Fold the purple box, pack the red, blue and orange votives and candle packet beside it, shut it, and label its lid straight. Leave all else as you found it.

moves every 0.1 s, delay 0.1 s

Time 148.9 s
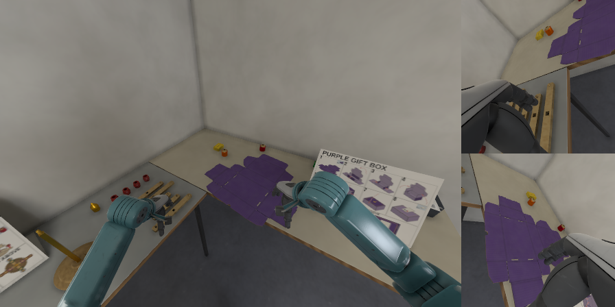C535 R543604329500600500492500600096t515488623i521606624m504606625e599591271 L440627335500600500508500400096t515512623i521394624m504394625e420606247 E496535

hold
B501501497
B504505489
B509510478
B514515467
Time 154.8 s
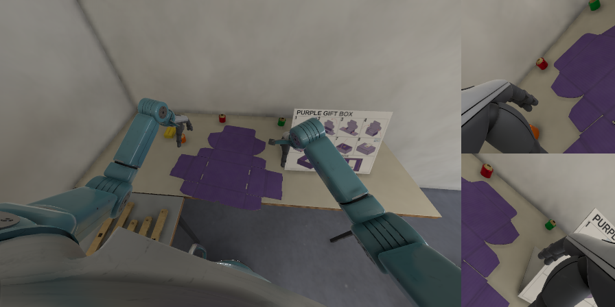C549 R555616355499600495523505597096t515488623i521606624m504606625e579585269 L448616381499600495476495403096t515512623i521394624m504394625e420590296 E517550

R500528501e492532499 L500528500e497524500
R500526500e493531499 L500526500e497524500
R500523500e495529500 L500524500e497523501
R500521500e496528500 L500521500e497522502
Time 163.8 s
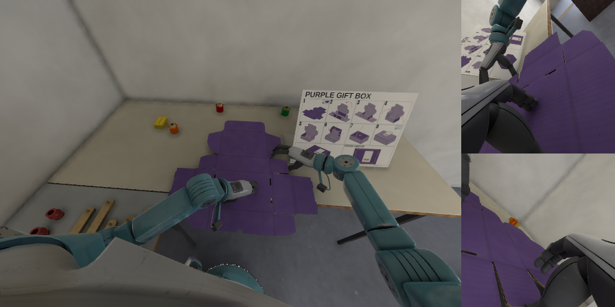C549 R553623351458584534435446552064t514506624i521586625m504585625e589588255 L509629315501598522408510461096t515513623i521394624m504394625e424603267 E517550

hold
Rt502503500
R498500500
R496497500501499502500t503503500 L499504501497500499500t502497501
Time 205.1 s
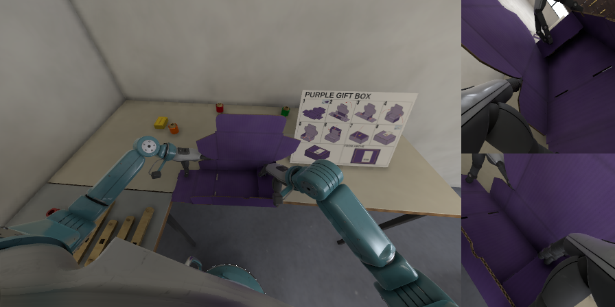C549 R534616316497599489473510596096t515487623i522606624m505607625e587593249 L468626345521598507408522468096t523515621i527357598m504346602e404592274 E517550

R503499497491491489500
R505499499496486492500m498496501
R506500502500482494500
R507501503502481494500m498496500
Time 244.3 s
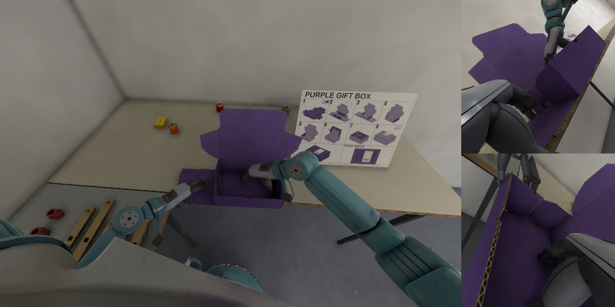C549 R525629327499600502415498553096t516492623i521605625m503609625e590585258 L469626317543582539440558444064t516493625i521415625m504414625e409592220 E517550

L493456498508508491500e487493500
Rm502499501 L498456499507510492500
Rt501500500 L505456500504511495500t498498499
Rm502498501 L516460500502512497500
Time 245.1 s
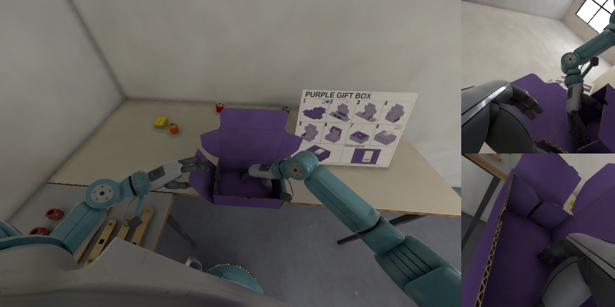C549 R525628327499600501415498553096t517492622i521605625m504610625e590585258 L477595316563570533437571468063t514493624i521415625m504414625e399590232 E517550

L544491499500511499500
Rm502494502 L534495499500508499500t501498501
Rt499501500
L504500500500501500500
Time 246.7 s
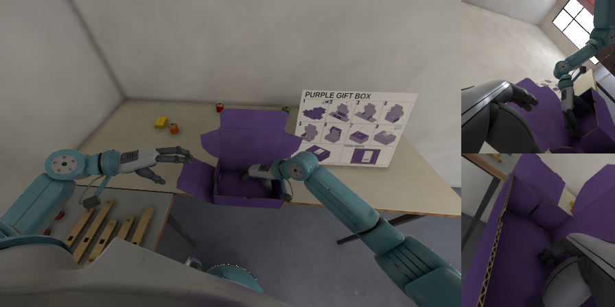C549 R525629327498600502415498553096t516491622i521605625m505605625e590586258 L455590316555582518422557475096t516514622i521395624m504394625e387581239 E517550

Rm500495502 L448521500497502510500
L459529499497501511500
L475541498497500512500
Rm500496502 L494545498497500510500
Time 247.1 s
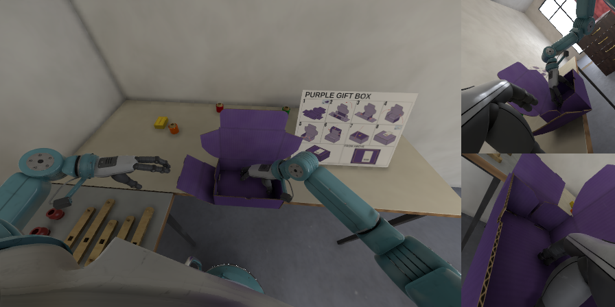C549 R525629327498600502415497553096t516491622i521605625m505605625e590586258 L438602314542590513414544474096t515512623i522394624m504394625e385578236 E517550

L512539499497501505500
L526526501498501500500
L533511503499502495500
Rm500497501 L536498506500503492500e506511514
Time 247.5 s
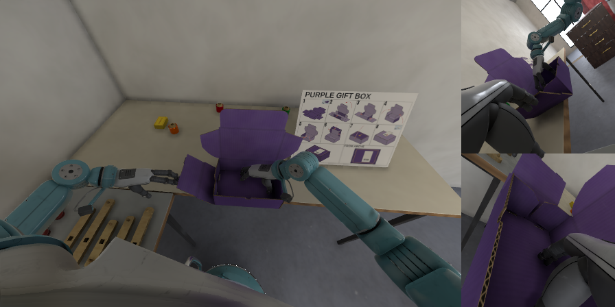C549 R525629327498600502415497553096t516492622i521605625m504605626e590586258 L446613314541591510413542475096t515512623i522394624m504394625e387582239 E517550

L537489509500504490500
Rt499501500 L537487511499505491500
L536489514498505494500
Rm500498501 L534494516498506496500
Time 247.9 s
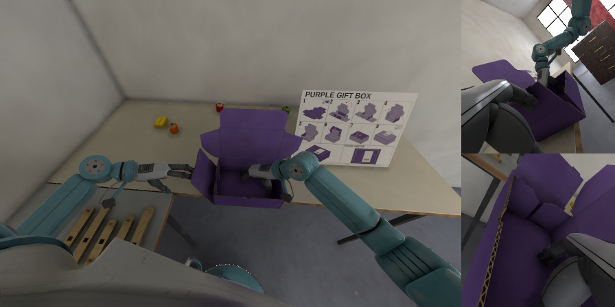C549 R525628326498600502415497553096t515491622i521605625m504605625e590586258 L462608318552585505417552480096t515512623i521395624m504394625e390586249 E517550

L532498516499505496500
L530499514500504497500
Rm499498501 L529498510
Rm499499501 L529499506501499503500i499499500
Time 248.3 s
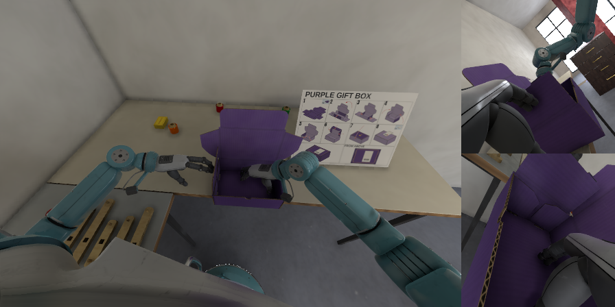C549 R525628326498600502415497553096t515491622i521605625m504605625e590586258 L475607324555583501418555485096t515512623i522395624m504394625e395590261 E517550

L529504503504495507500
Rt500501500 L525509501506492511500
L520512499507490513500
L515514498508489514500
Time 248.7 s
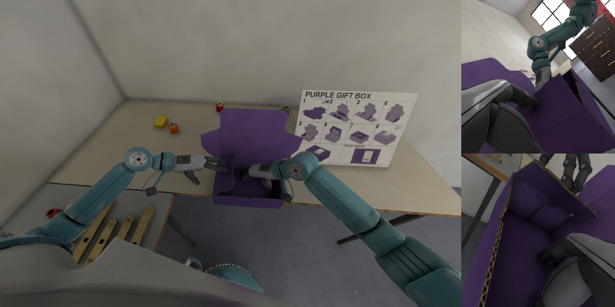C549 R525628326498600502415497553096t515492622i521605625m504605625e590586258 L485610324542590512413544480096t515512623i521394624m504395625e398591263 E517550

L512515498509489515500i501501500
Rm500500502 L508517499509489515500m500499500e520515486
L503520499510490516500e522516483
Rm500500501 L500517500509493513500
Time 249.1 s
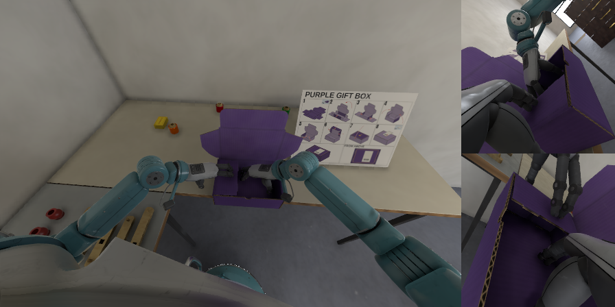C549 R525628326498600502415497553096t515492622i521605625m504606626e590586258 L488617324520593529409529471096t515512623i521394624m504393625e405597258 E517550

hold
L500503502501499502500
Lm500501500
Rt501501501 Li499501500
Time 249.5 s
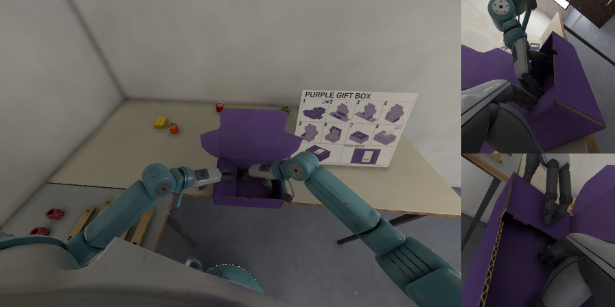C549 R525628326498600502415497553096t515492622i521605625m504606626e590586258 L487619324514593534408525469096t515512623i521394623m504393625e407598256 E517550

Rm500500501
hold
R502510498 Li499503501
Rm499501501 Li499505501
Li500507502
Rm499501500 Li500508502
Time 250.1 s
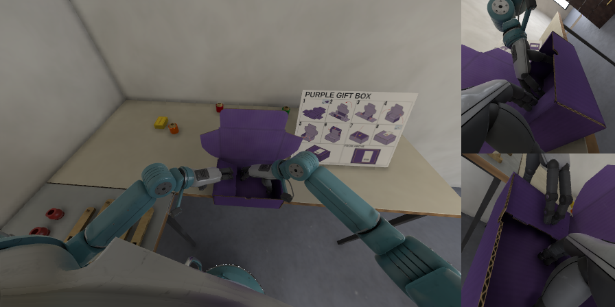C549 R525628326498600502415498553096t516492623i521605625m504606626e590585258 L487619324514593534408525469096t515512623i521395624m504393625e407598256 E517550

Li500510503
Rt501500500 Li499511503
Li499512503
hold
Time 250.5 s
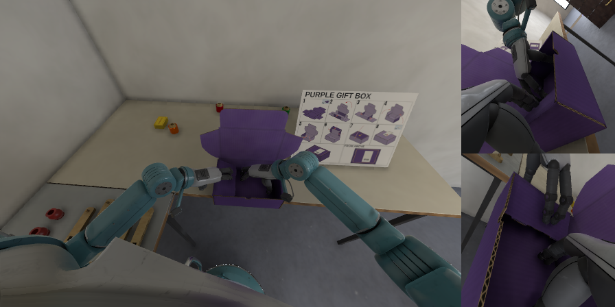C549 R525628326499600501415498553096t516492623i521605625m504606625e590585258 L487619324514593534408525469096t515512623i521401626m504394625e407598256 E517550

hold
Rm499501501 Li500508501
hold
Li500507501
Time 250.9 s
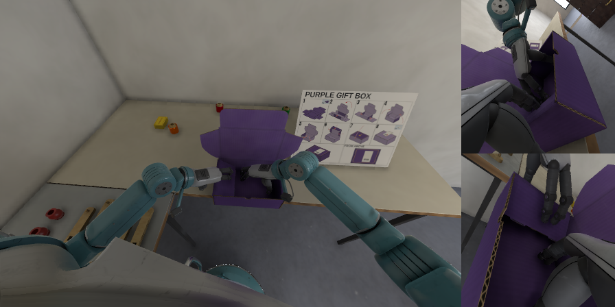C549 R525628326498600502415498552096t516492623i521605625m504606625e590585258 L487619324514593534408525469096t515512623i521404626m504394625e407598256 E517550

hold
hold
hold
hold
Rm500502501
hold
Rm500502500
hold
Rm499502500
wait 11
Li499505501
Rm499502501
hold
L499501502499502502500t500491501i500501500m500505500
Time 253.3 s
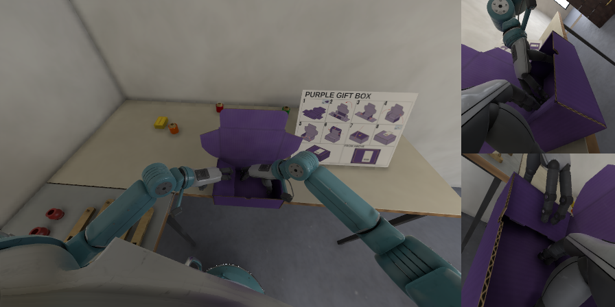C549 R525628326498600502415498552096t516493623i521605625m504606625e590585258 L487619324514593534408525469096t515512623i520405627m504394625e407598256 E517550

Rm499503500 L499501507497508504500t500485501i501497499m500510500
Rt502500500 L500501512494513506500t500484501i501496499m500512500
L500501514493515507500t500486500m500512500
L500501514493515507500t500486500m499500500
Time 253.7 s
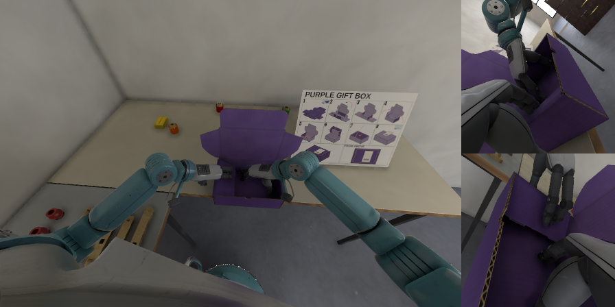C549 R525628326499600502415498552096t516493623i521605625m504606625e590585258 L488619327512596526403517483078t516495624i521400625m505404625e405595269 E517550

L500501514494515507500t500486500m500498500
L500500513494514506500t500486500
L501500512495512506500t500488500
L501501510496509505500t500491500
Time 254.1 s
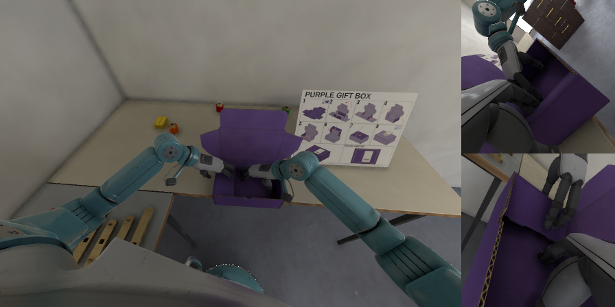C549 R525628326499600502415498552096t516493623i521605625m504606625e590585258 L487619332507598516400507502064t515479624i521399625m505402625e408590283 E517550

L502502507t500492500
L502502506499501502500t500500499i499506501m499504500
Rt503499500 L502502505t500501499
L502503505t500500499i500508501m500506500
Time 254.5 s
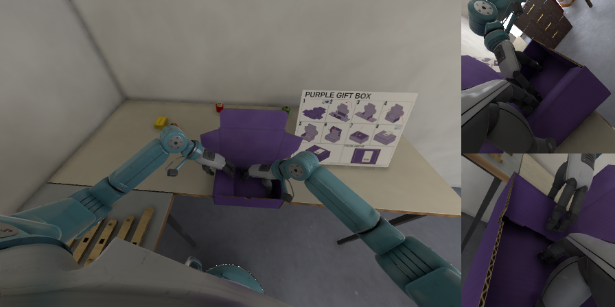C549 R525628326499600502415498552096t516493623i521605625m504607625e590585258 L488619334505599514400504506057t516475624i521401625m504404625e410590287 E517550

L502503505500500501500i500506501m500504501
L502502505500500502500
L502502505
L501503505500499502500m500501500
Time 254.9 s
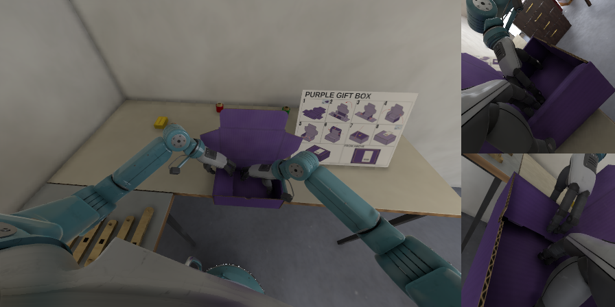C549 R525628326499600502415498552096t516493623i521605625m504606625e590585258 L489619335504599514400503506052t516474623i522405626m504407625e412589288 E517550

L501505504
L501505504500500503500
L501506503500500503500
L502507503501500503500m500501500
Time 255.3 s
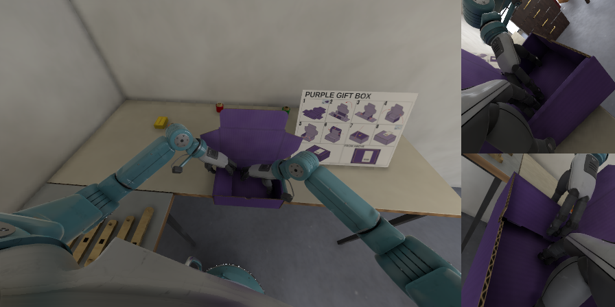C549 R525628326499600502415498552096t516493623i521605625m504606625e590585258 L489621337501599514400500506052t516474623i521406626m504408625e413589289 E517550

L501508503501500503500i500502500
L501507503500500504500
L500507502t500499500
L500507502500500503500i500502500
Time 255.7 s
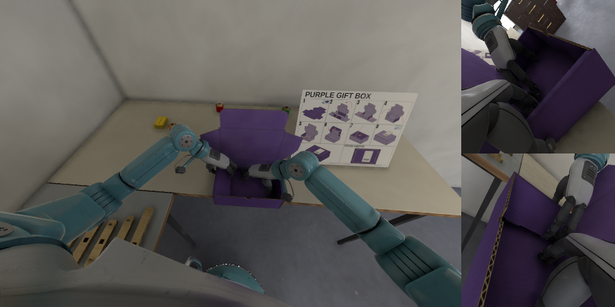C549 R525628326499600502415498552096t516493623i521605625m504606625e590585258 L490623337496599514400495506051t516473623i521407626m504408625e415590290 E517550

L500507501
L501506501500500502500t500499500m500501500
Rt503500500 L501507501500500502500i500502500
L500506501500500502500t500499500m500501500
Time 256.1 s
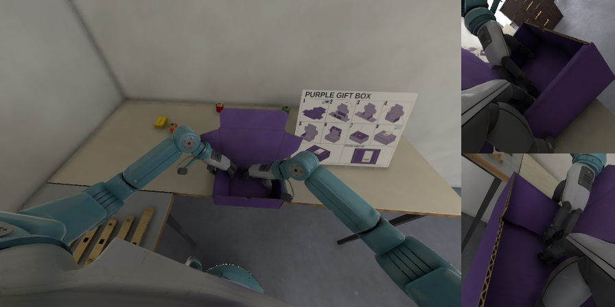C549 R525628326499600502415498552096t516492623i521605625m504606625e590585258 L490626337494599515400493506049t516472623i521408626m504409625e416590291 E517550

Lm500501500
Lt500498500i500502500m500502500
Rm499502501 Lt500497500i500503500
Lt500496499i500504500m500503500
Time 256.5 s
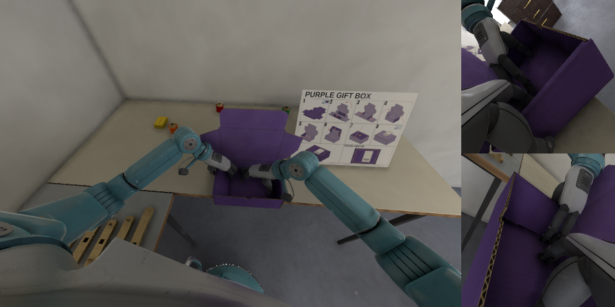C549 R525628326499600502415498552096t516492623i521605625m504607625e590585258 L490627337493599515401492506046t516471623i521409626m504410625e416590291 E517550

Lt500495499i500505500m500503500
Lt500494499i500506501m500504500
Lt500493499m500504500
L499501501t501492498i500506500m500504500
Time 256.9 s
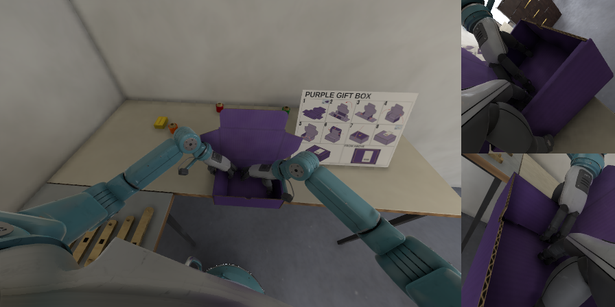C549 R525628326498600502415498552096t517492623i521605625m504606626e590585258 L490627337493599515401492506042t516469623i521411626m504413625e416590291 E517550

Lt501491498i500507500
L499501501t501491497i500508499m500503499
L499501501t501489497i500508500m500504500
Rm499503500 L499501500500500499500t501488496i499508499m500505499
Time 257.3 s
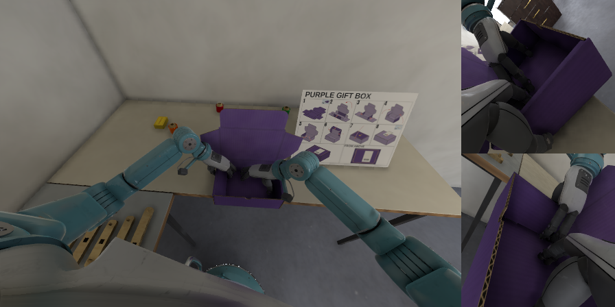C549 R525628326498600502415498552096t517492622i521605625m504606626e590585258 L489627338493599515401492506034t516466622i521416626m504416625e416590290 E517550

L498501500t501487496i499508499m500505499
L499500501500500498500t501486495i500508499m500505499
L499500501500500497500t502485496i500508500m500505500
L499500501500500496500t502485495i500509499
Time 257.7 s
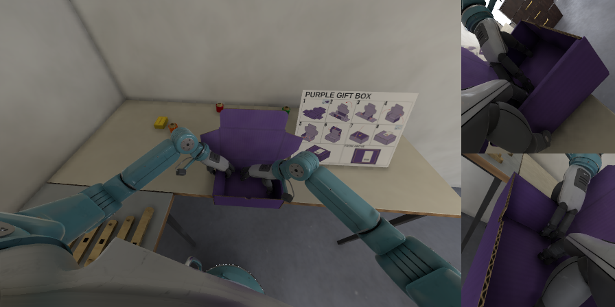C549 R525628326498600502415498552096t517492623i521605625m504606625e590585258 L488627337495599515400494506027t515462622i521420625m504420624e415590290 E517550

L499500501499500495500t502484495i500510499m500505500
L500500501499500495500t502483494i500512499m500507499
L500500501500500495500t502482493i500512498m500507498
Rm499503500 L500500501500500495500t503480492i499513498m500508498
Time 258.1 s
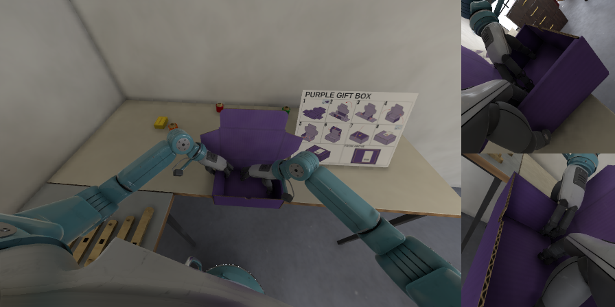C549 R525628326498600502415498552096t517492623i521605625m504606625e590585258 L488627337502599514400501506023t515460622i521422626m504422625e412590287 E517550

L500500501500500494500t503479491i499513497
Lt503478491i499514498m500508499
Lt503478490m500508498
L502501501500500501500t503477489i500514497m500508498
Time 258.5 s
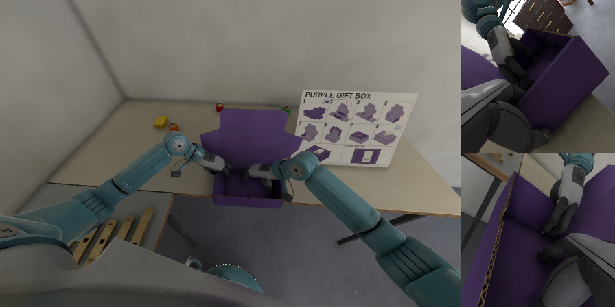C549 R525628326498600502415498552096t517492623i521605625m504606625e590585258 L488627338507599514400506506020t516459622i521424625m504424625e411590286 E517550

L503501501500500503500
L504501501500500504500t504474488i500515497m500509498
L504501500500500505500t504474487
L504501500500500504500t504473486
